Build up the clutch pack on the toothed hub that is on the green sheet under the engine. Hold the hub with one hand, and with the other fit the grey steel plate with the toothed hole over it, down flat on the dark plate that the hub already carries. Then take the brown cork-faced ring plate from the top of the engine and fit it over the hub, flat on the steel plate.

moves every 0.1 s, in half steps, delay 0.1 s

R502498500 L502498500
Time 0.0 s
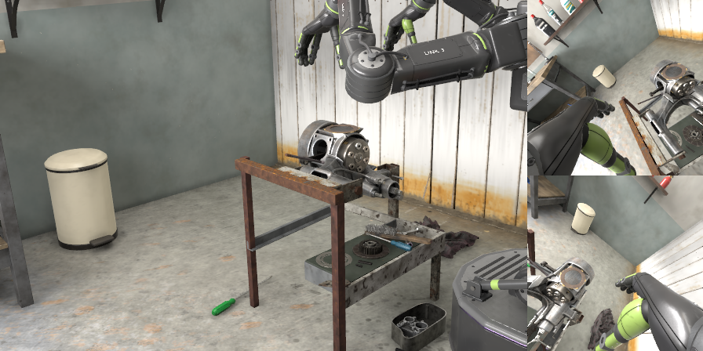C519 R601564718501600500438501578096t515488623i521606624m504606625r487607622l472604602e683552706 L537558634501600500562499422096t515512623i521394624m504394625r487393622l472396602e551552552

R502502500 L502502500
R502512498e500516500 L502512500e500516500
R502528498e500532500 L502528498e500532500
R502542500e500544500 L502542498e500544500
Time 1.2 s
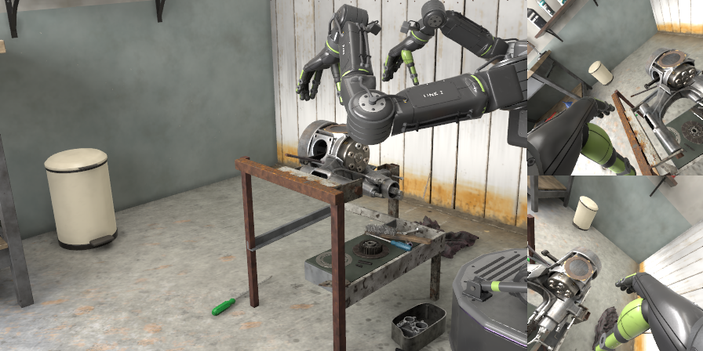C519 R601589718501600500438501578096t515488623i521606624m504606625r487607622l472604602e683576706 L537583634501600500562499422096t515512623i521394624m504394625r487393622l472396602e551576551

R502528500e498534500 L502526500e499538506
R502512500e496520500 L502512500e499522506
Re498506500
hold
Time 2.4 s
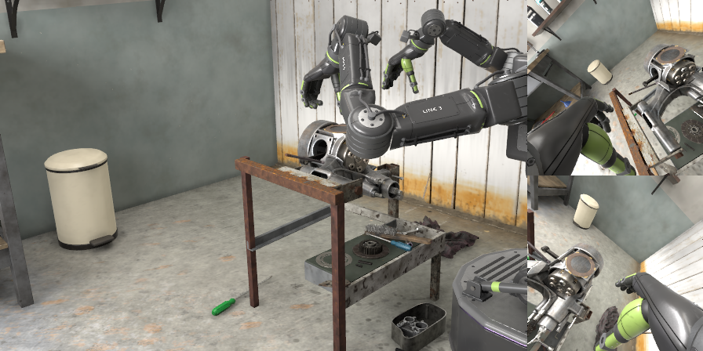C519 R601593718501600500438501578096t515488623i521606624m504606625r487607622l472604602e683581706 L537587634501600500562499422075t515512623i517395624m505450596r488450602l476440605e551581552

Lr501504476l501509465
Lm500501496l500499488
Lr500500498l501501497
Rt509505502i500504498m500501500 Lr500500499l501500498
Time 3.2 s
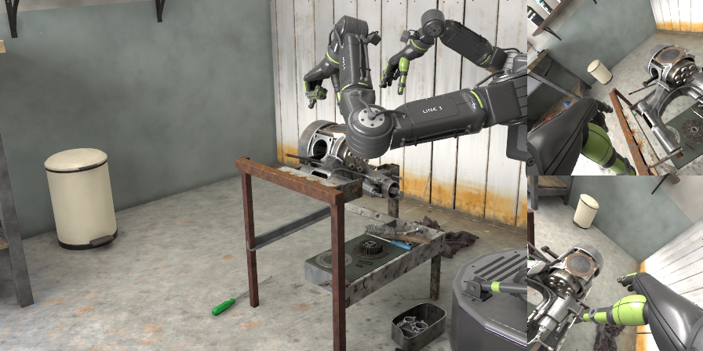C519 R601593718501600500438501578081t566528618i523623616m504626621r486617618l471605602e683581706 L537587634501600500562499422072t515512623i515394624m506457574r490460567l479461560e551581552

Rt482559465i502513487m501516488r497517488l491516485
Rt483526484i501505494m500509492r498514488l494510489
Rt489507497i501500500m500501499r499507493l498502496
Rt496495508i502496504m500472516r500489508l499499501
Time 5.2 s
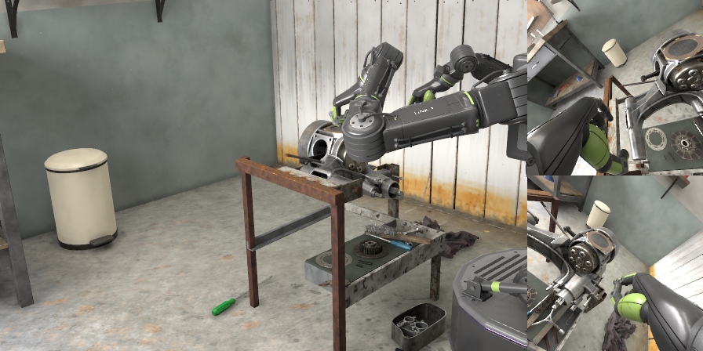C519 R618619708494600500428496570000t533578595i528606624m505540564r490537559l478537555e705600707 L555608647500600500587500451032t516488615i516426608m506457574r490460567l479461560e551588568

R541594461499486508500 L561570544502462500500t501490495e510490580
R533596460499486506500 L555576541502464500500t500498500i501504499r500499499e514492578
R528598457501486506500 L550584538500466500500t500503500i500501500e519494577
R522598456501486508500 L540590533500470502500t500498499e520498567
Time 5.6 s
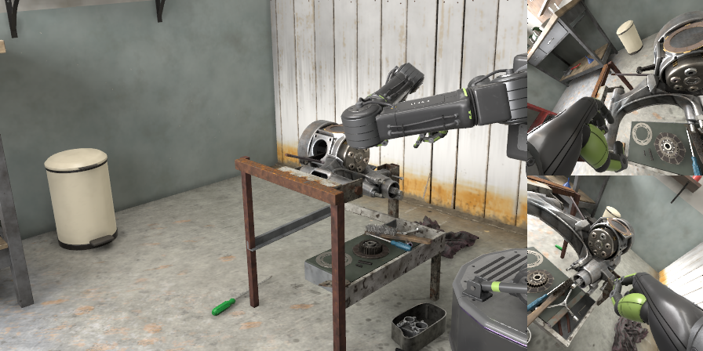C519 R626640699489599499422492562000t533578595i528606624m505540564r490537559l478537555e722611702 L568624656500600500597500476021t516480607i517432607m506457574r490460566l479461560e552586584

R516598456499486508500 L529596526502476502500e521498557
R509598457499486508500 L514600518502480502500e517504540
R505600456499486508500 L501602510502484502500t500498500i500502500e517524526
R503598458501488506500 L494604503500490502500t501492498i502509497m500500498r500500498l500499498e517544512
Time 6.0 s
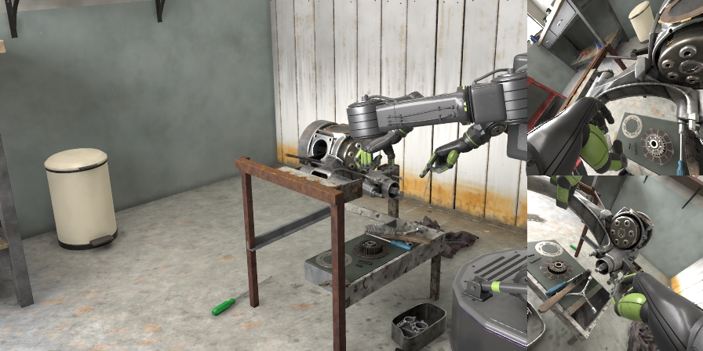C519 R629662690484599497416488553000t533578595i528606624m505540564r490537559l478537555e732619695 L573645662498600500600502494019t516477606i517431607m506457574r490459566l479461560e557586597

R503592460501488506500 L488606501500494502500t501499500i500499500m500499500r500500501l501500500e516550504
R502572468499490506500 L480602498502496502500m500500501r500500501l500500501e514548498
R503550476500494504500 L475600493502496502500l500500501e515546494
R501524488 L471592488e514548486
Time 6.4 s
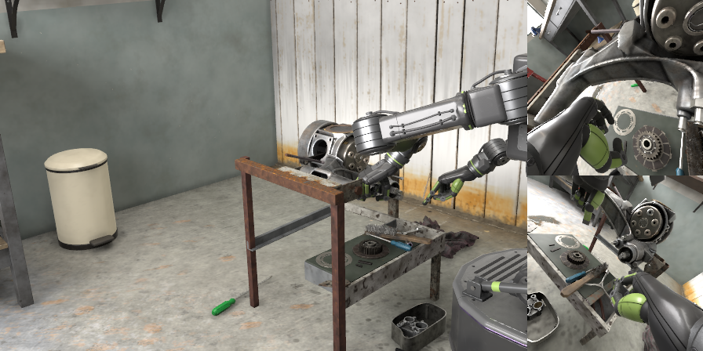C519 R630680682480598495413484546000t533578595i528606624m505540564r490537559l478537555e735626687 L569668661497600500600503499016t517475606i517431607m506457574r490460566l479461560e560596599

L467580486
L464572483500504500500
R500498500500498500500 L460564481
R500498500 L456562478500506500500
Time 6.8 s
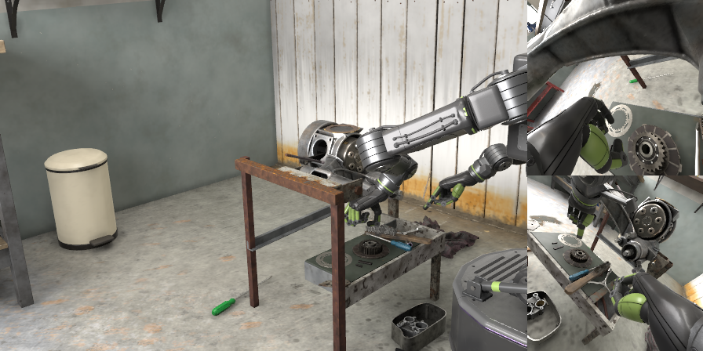C519 R630682681480598495412484545000t533578595i528606624m505540564r490537559l478537555e736627686 L562686658497600499600503498017t517476606i517430607m506457575r490459566l478461560e563604595

L454558478502506502500
L462546481502504502500
L472534484500504500500
L483518492e499500496
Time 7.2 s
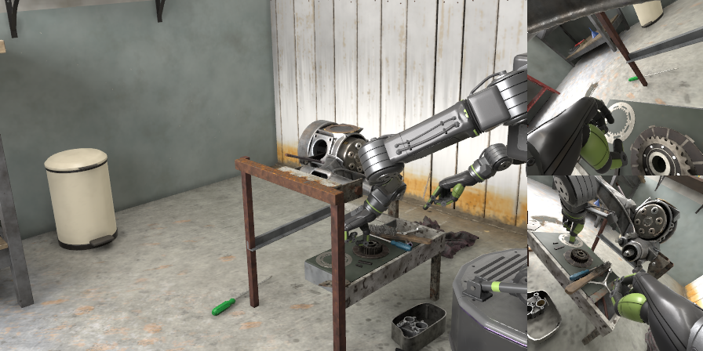C519 R630682681480598495412484545000t533578595i528606624m505540564r490537559l478537555e736627686 L554698654496600500600504495017t517476606i517430607m506457575r490459566l478461560e563609591

L495506495
hold
hold
L500498500
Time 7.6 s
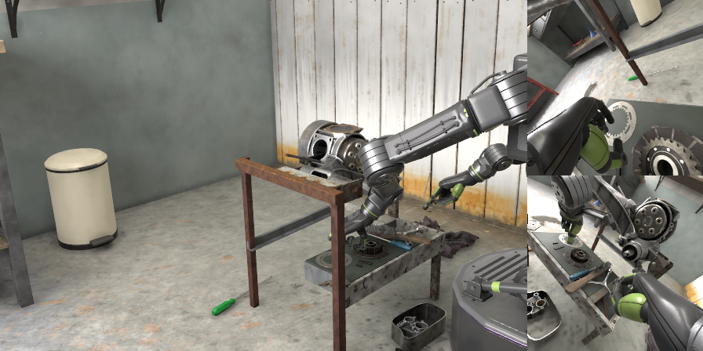C519 R630682681480598495412484545000t533578595i528606624m505540564r490537559l478537555e736627686 L552699653496600500600504494017t517476606i517430607m506457575r490459566l478461560e563609591

hold
L500502498500502500500
L501516492500506500500
L499526488500510500500
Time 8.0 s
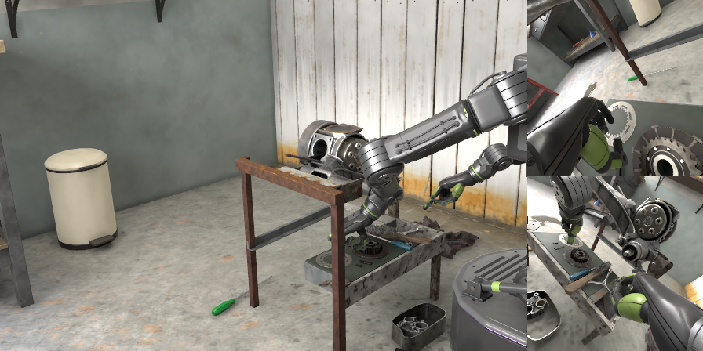C519 R630682681480598495412484545000t533578595i528606624m505540564r490537559l478537555e735627686 L552700653496600500600504493017t517476606i517430607m506457575r490459566l478461560e563609591

L498530488500510500500
L497526492500508500500
L501522494
L500516498
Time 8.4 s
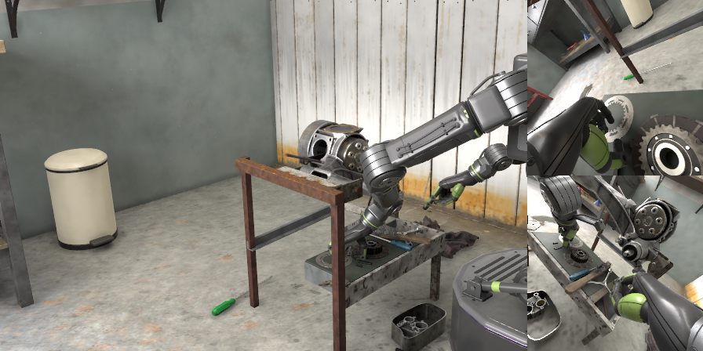C519 R630682681480598495412484545000t533578595i528606624m505540564r490537559l478537555e735627686 L552706651497600500599503486017t517476606i517430607m506457575r490459566l478461560e564612589

L500510500
Lt500499501i500502500
Lt501497502i500505501
hold
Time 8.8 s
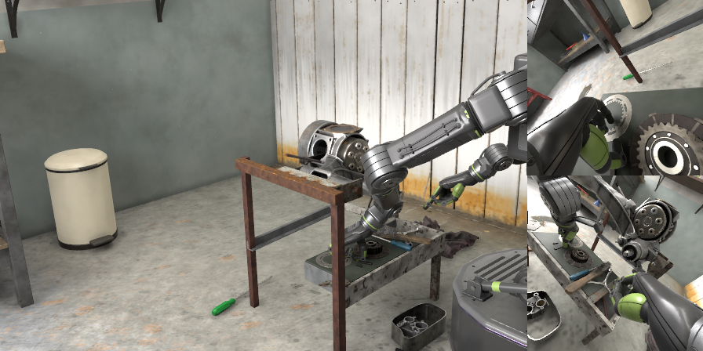C519 R630682681480598495412484545000t533578595i528606624m505540564r490537559l478537555e736627686 L552707651497600500599503486016t516475605i517431607m506457575r490459566l478461560e565613589

Lt501497502i500505501
L500510496t501497501i500505500
Li500505500
Lt501502501i501505500
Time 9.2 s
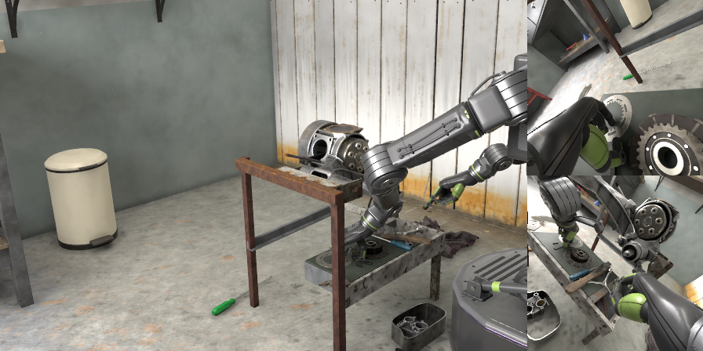C519 R630682681480598495412484545000t533578595i528606624m505540564r490537559l478537555e736627686 L552707651497600501599503486010t516472605i518438607m506457574r490459566l478461560e565613589

Li501505500
Lt501500501i500501500
Lt501494499i500503498m500500498r500500498l501500499
Lt501490498i501507496m500500497r500500497l501500497
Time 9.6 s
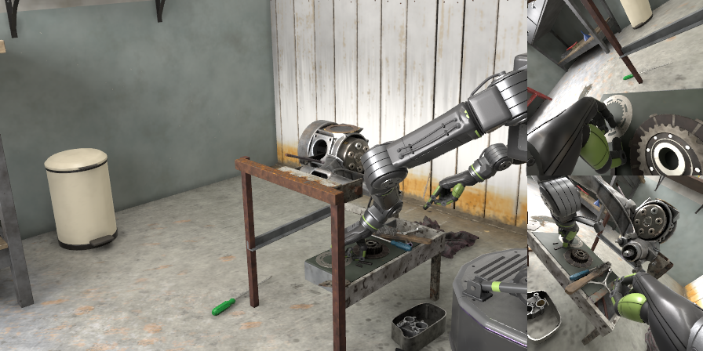C519 R630682681480598495412484545000t533578595i528606624m505540564r490537559l478537555e735627686 L552707651497600501599503486009t517472605i518439607m506457574r490459566l479461559e565613589

Lt502490497i502510495m500500497
Lm500500497r500500497l501500497
L499502496m500500497r500500497
L500492496m500500497r500500497l500500498
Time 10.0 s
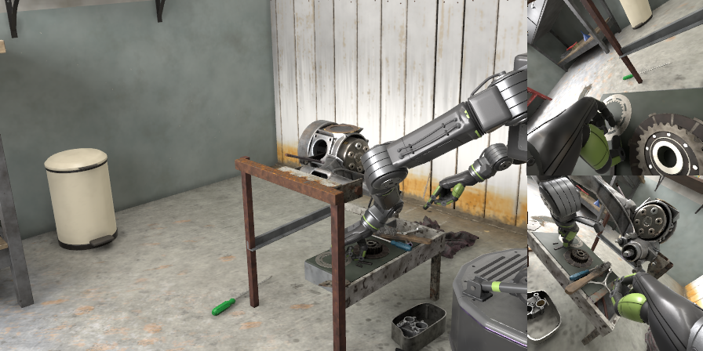C519 R630682681480598495412484545000t533578595i528606624m505540564r490537559l478537555e735627686 L552707651497600501599504486008t517470605i518438608m506457570r490460562l479461556e565613589

L504476497m500500497r500500497l500500498e488484497
L508458497e483476494
L511454495t501493496m500500497r500499497l500499498e483476490
L511458495e485480488
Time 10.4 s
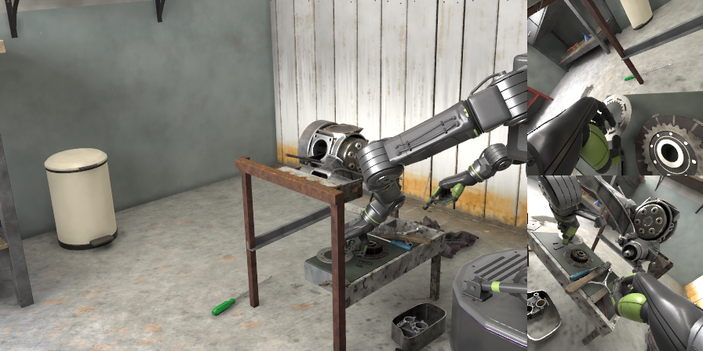C519 R630682681480598495412484545000t533578595i528606624m505540564r490537559l478537555e735627686 L554700650496600500599504486007t517469606i518438608m506457567r490460559l479460553e562609587

L508472497m500500497l500499498e491488493
Lm500499498r499499498e496494498
hold
L500498500
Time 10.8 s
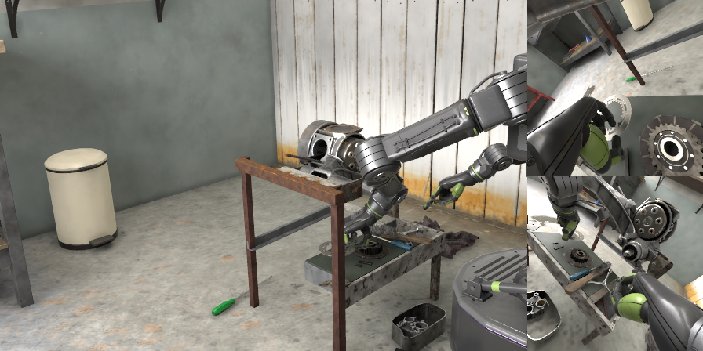C519 R630682681480598495412484545000t533578595i528606624m505540564r490537559l478537555e736627686 L555697649497600500599503486008t517469606i518438608m506456564r490458556l478459552e560607586

Lm500499499r500498499l500499499
L504498500500504500500
L508498503500510500500
R491502495 L514498504498518500500
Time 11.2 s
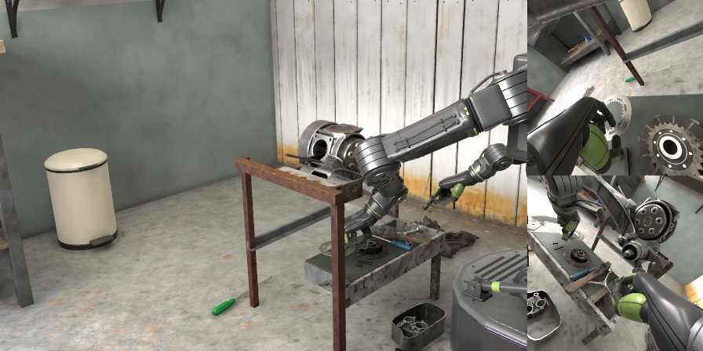C519 R630682681480598495412484545000t533578595i528606624m505540564r490537559l478537555e736627686 L555697650497600500599503484008t517469606i518438608m506455563r490457556l478458551e560607586

R475506487 L518498504498526498500
R462512481e461520491 L521498507498530498500
R450516478e451524488 L523498507497534496500
R445518473e446528483 L525498507497536496500
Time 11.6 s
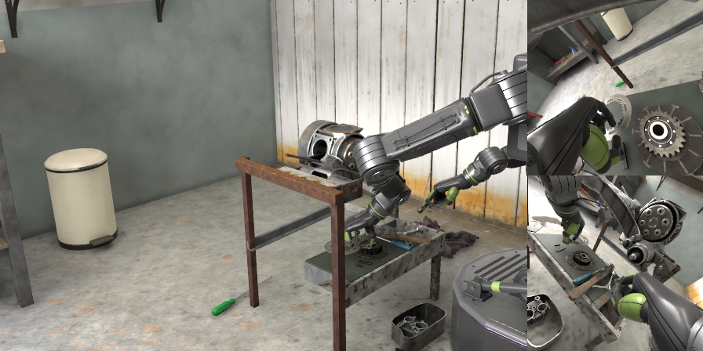C519 R624684678480598495412484545000t533578595i528606624m505540564r490537559l478537555e731629685 L559697651498600499594501465008t517469606i518438608m506455563r490457556l478458551e559606585

R445518471e444528479 L527498507496536498500
R445518473e446524477 L527498509496536498500
R447518473e447520475 L525498507497536496500
R457514476e456516480 L525498507497536496500
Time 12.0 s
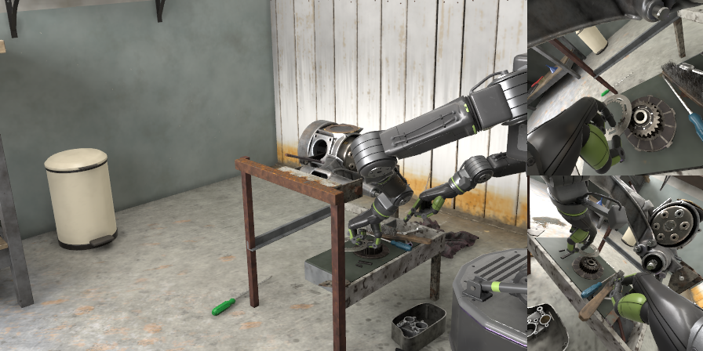C519 R612688672480598495412484545000t533578595i528606624m505540564r490537559l478537555e719635681 L565697652501600496581497441008t517469606i518438608m506455563r490457556l478458551e558603584

R468508484e467510486 L527498507497536496500
R481504492 L527498507496536498500
L525496507496536498500
L523496509499532496500
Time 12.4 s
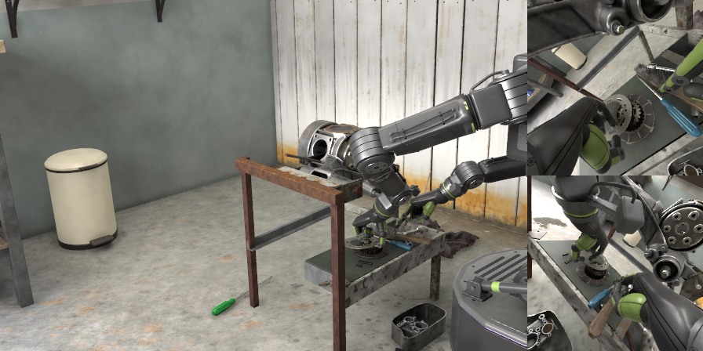C519 R606690669480598495412484545000t533578595i528606624m505540564r490537559l478537555e711637677 L571697654502600493562493422008t517469606i518438608m506455563r490457556l478458551e557601584

L521498507499528496500e497484510
L516498504498522498500
L512498503498516500500
L506498501
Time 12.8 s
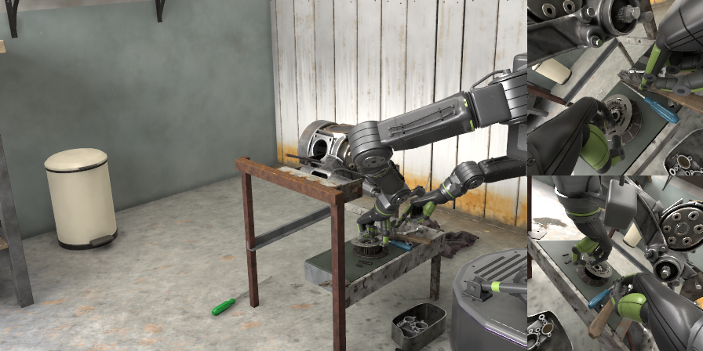C519 R606690669480598495412484545000t533578595i528606624m505540564r490537559l478537555e711637677 L575697655503600492546491412008t517469606i518438608m506455563r490457556l478458551e556598585

L502498502500502500500
hold
L500498500
hold
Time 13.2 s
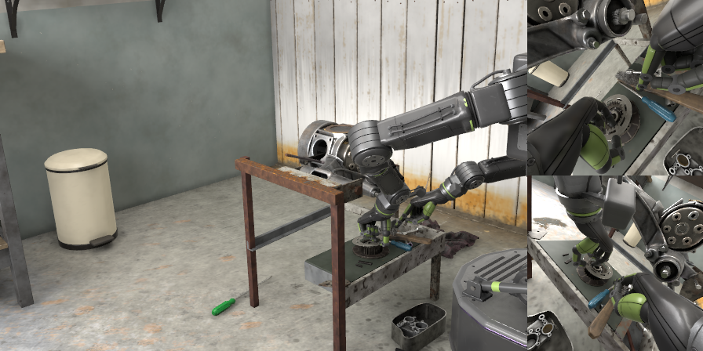C519 R606690669480598495412484545000t533578595i528606624m505540564r490537559l478537555e711637677 L575697655503600491544491411008t517469606i518438608m506455563r490457556l478458551e556597586

hold
hold
L500496500
hold
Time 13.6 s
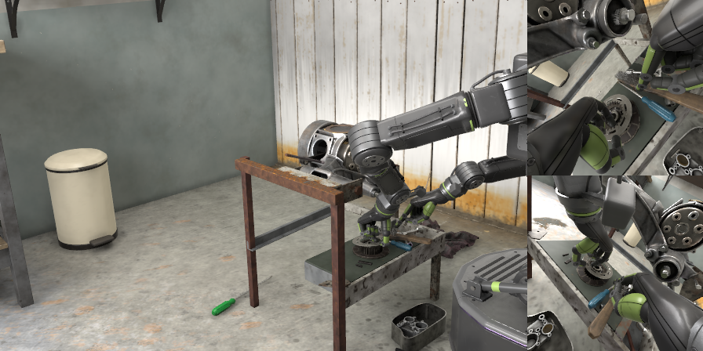C519 R606690669480598495412484545000t533578595i528606624m505540564r490537559l478537555e711637677 L575697655503600491544491411008t517469606i518438608m506455563r490457556l478458551e556597586

hold
hold
R484500496 L502500498502500500500
R467504490 L502504496502500498500
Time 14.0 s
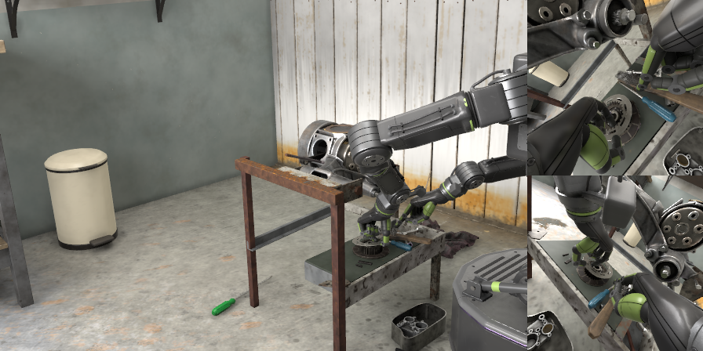C519 R605691669480598495412484545000t533578595i528606624m505540564r490537559l478537555e710638677 L575697655503600492544491411008t517469606i518438608m506455563r490457556l478458551e556597585

R450508484
R442512483 L500500498
R448518483
R461522487
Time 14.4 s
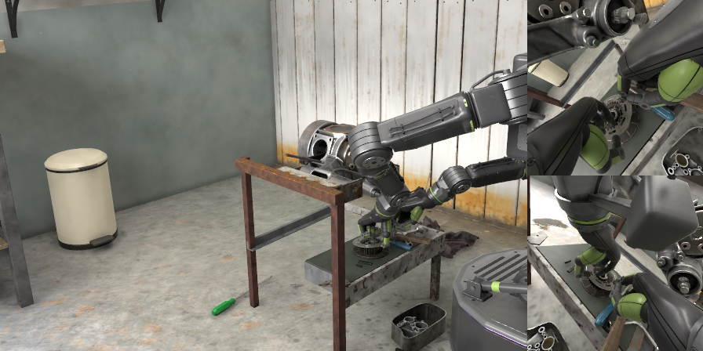C519 R593694665480598495412484545000t533578595i528606624m505540564r490537559l478537555e699639672 L576698654504600492544491411008t517469606i518438608m506455563r490457556l478458551e556598585

R479524493
R490524497
R500522500
R502516500
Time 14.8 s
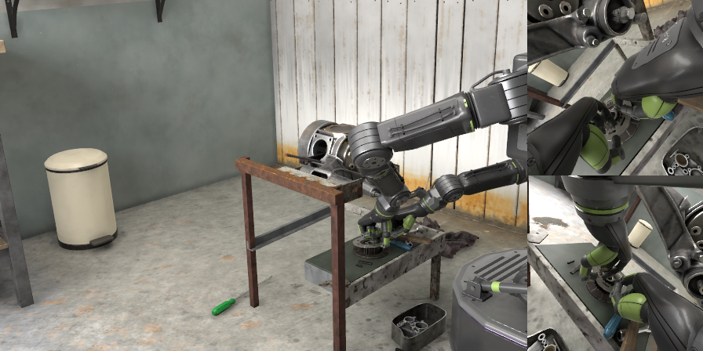C519 R590699664480598495412484545000t533578595i528606624m505540564r490537559l478537555e695639669 L576698654504600492544491411008t517469606i518438608m506455563r490457556l478458551e556598585

R502508502i501503498
Ri501503498
R502504500i501504497
Ri500504497
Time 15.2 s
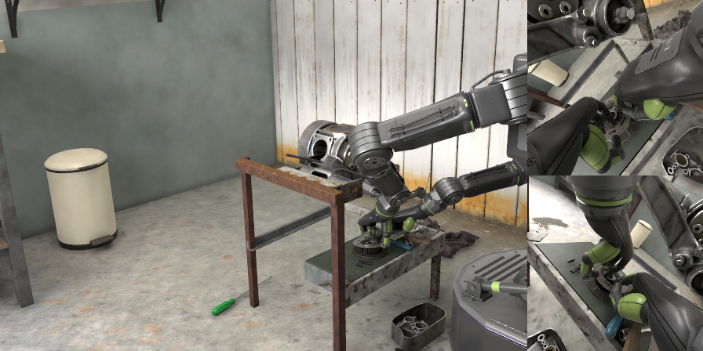C519 R590700664479598496412483545000t533578595i529607624m505540564r490537559l478537555e695640668 L576697654504600492544491411008t517469606i518438609m506455563r490457556l478458551e556598585

Ri500504496
Ri500504496 L500498502502500500500
Ri500504496 L500500502
Ri500503496 L500502500
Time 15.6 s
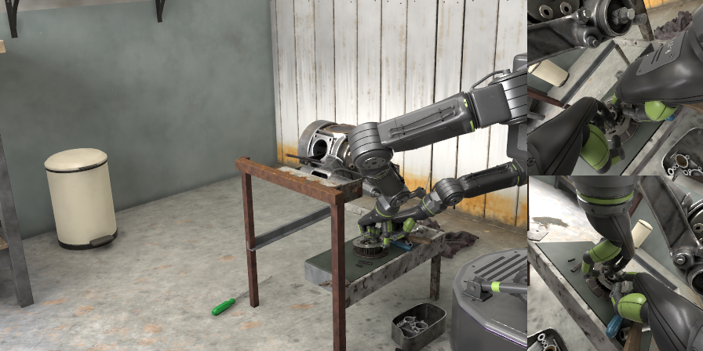C519 R590700664479598495412483545000t533578595i529611620m505540564r490537559l478537555e695640668 L576698655504600493544492411008t517469606i518438609m506455563r490457556l478458551e556598584

Ri500504496 L500502500
Ri500497502 L500502500
L502502498
Ri500496503
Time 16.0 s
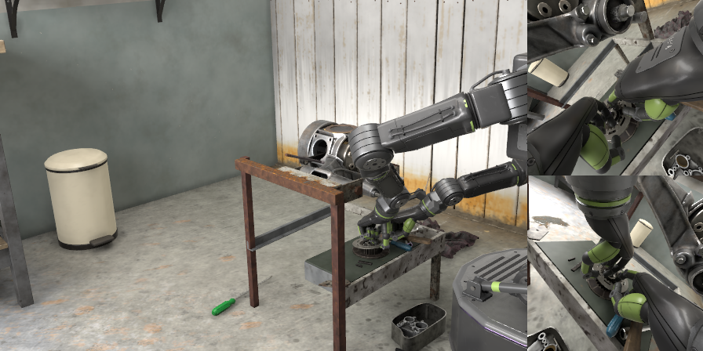C519 R590701664480598495412484545000t533578595i529611620m505540564r490537559l478537555e695640668 L575699655504600493544492410008t517469606i518438609m506455563r490457556l478458551e556599584

L502500498
Ri500498501
L500500500
hold
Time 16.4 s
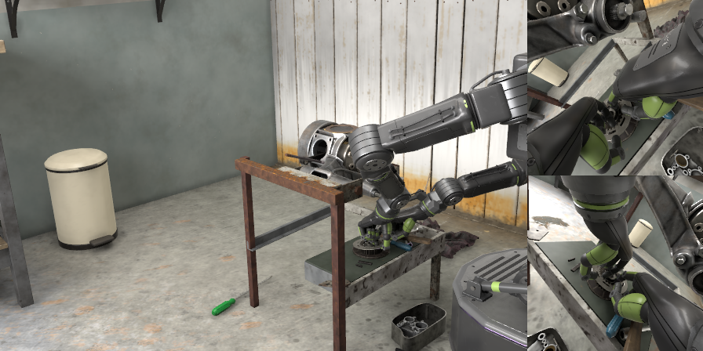C519 R590700664480598495412484545000t533578595i529610621m505540564r490537559l478537555e695640668 L576699654504600493544492411008t517469606i518438609m506455563r490457556l478458551e557599584

Ri499498502
hold
Ri499499501
Lt501495498i501509495
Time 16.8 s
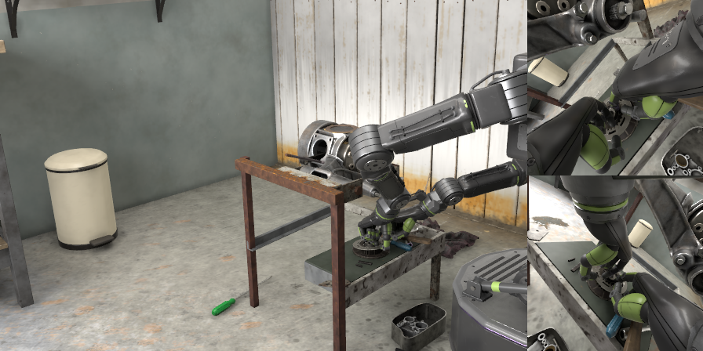C519 R590700664479598495412483545000t533578595i529610622m505540564r490537559l478537555e695640668 L576699654504600493544492411008t517469606i518438609m506455563r490457556l478458551e557600584

Ri500501500 Lt500498499i500503498
Ri500500501 Lt500501500i500499500
Ri500501500 Lt500504501i500497500
Ri500498500 Li500497500
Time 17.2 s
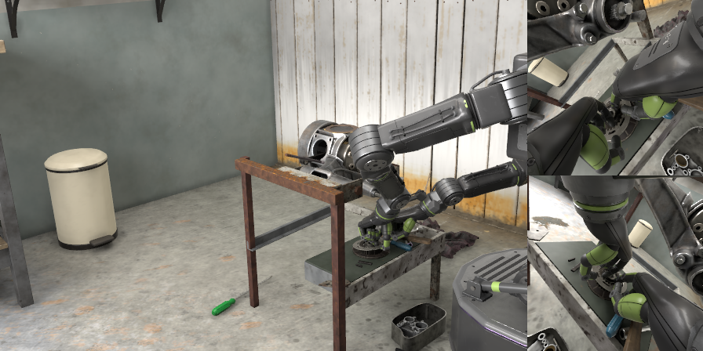C519 R590700664479598495412483545000t533578595i529612622m505540564r490537559l478537555e695640668 L576699654504600493544492410009t516469606i518437608m506455563r490457556l478458551e557600584

Ri500498500 Lt501501500i500497500m500501503r500502502l500501502
Ri500499499 L502496498t500503499i499496499m500501506r500501504l500501503
Ri500500498 L505482495t500502499r500502507l501502506
L507464495502502502500t500502500m500500506l500500504
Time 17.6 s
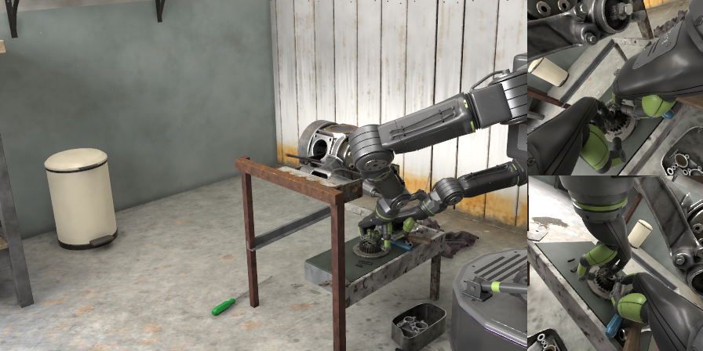C519 R590700664479598496412483545000t533578595i529610623m505540564r490537559l478537555e695640668 L576699654504600493544492411014t517473606i517433608m506456567r490458559l478459553e556599584

L514446502504506502500m500500506r500500504l500500502
Ri499499499 L521432509504508502500r500500502l500500502e485460494
Ri499498499 L528414518506512503500r500500502e486452502
L529402524506514503500m500500501e487448504
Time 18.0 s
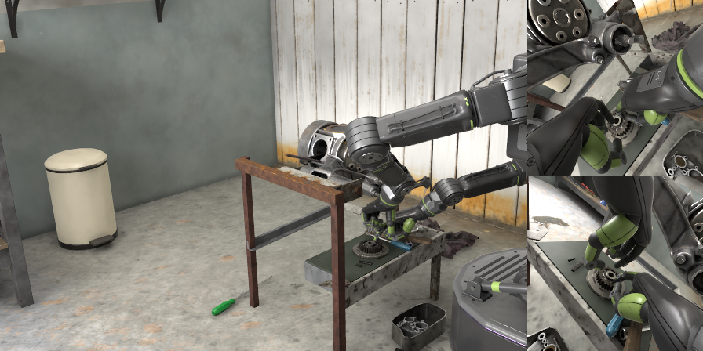C519 R590701664480598495412484545000t533578595i529610620m505540564r490537559l478537555e695640668 L580684656502600497539496408016t517475607i517431608m506456573r490459564l478460557e553591582

Ri500497500e499496506 L527394529506508503500r500500502l501500501e489444509
R502496500i500499500 L522394533504500502500r500501501l501500501e494444517
R502482502i500499501 L514394534502492502500r500501501e496446518
R506468503i500498502 L508392535502484500500l500501501e501444524
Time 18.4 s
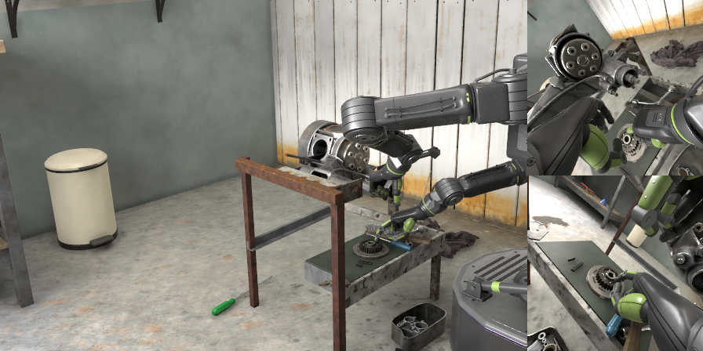C519 R591700664480598495412484545000t533578595i528609619m505540564r490537559l478537555e695640669 L584664662500600500536500407016t517475607i517431608m506456574r490459566l479460559e552582583

R516462504 L504394537502480500500
R531464508 L503394539500478500500
R551472514i500501501 L503394539500478500500
R562480518 L501394540500476500500e514442534
